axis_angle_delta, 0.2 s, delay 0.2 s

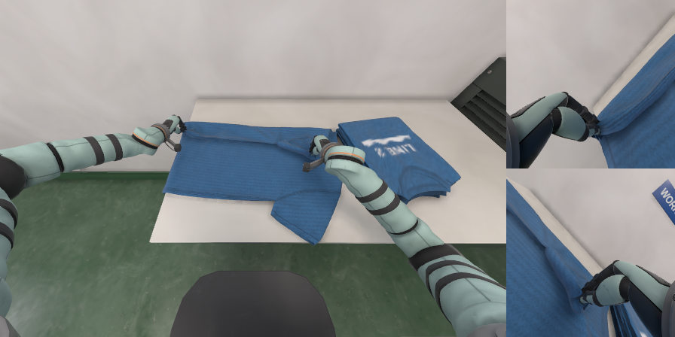R 555 -213 62, 33 -2 -94, 94 -4 33, 0, tips 13 34 105, 18 43 106, 3 40 106. L 695 286 43, 50 -9 -86, -85 15 -51, 0, tips 12 -35 104, 18 -41 105, 3 -40 105. Base. Head 0 45. Camera 161 0 518, 58 0 -82, 0 -100 0

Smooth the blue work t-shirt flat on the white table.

right position: 3.2 0.0 4.8; rotation: -0.06 -1.00 0.00 3.6; thumb: 0.7 4.5 -3.1; index: -0.4 -2.9 -1.8; middle: 0.2 -1.6 -1.1
left position: 1.3 0.0 2.2; rotation: -0.01 -0.98 0.19 1.7; thumb: 0.7 -4.1 -3.0; index: -0.5 2.9 -1.9; middle: 0.1 1.5 -1.0
base: 0.0 0.0 0.0
head: 0.0 -0.1
